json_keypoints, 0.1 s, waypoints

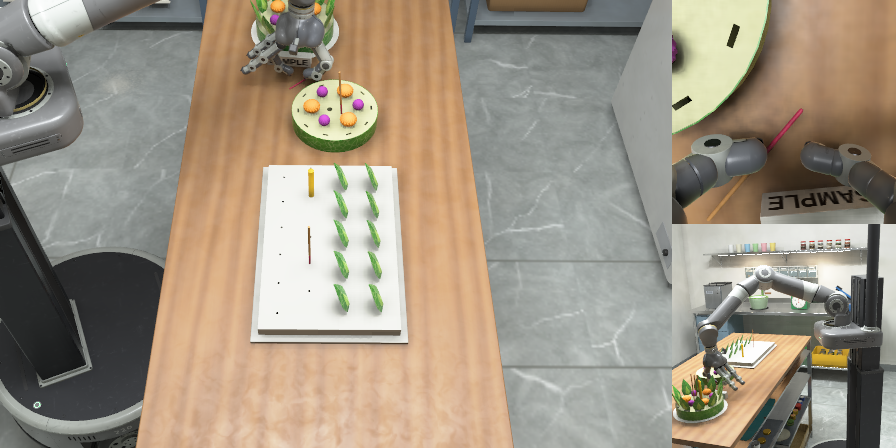R 675 88 28, -9 -5 -99, -82 57 5, 24, tips 0 -25 158, 30 123 159, 0 22 160, -30 125 157. Base. Camera 182 -1234 1293, 25 55 -80, 92 -40 1
{"arm": {"points": [685.6, 93.4, 147.9, 692.7, 75.4, 27.4, 656.9, 100.4, 29.5], "thumb": [0.0, -24.6, 157.8], "index": [30.3, 122.8, 158.8], "middle": [0.0, 22.3, 160.2], "ring": [-30.3, 124.9, 156.7]}, "base": [0.0, 0.0, 0.000]}

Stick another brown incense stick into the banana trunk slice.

{"arm": {"points": [685.4, 92.1, 123.8, 692.9, 74.3, 3.3, 657.0, 99.4, 5.4], "thumb": [0.0, -24.7, 157.7], "index": [30.3, 126.0, 156.3], "middle": [0.0, 22.5, 160.1], "ring": [-30.3, 124.8, 156.7]}}
